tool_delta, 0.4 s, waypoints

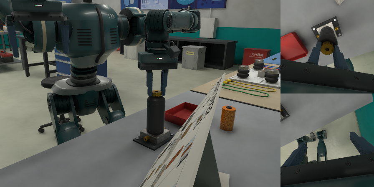R -251 82 597, 0 100 0, -82 0 -57, 110. L 52 216 681, 0 100 -1, -98 0 -21, 31. Base. Camera 381, 0 31 95, 100 -1 0

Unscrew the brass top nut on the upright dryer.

R500500500 L500500501499499396494 B500500500
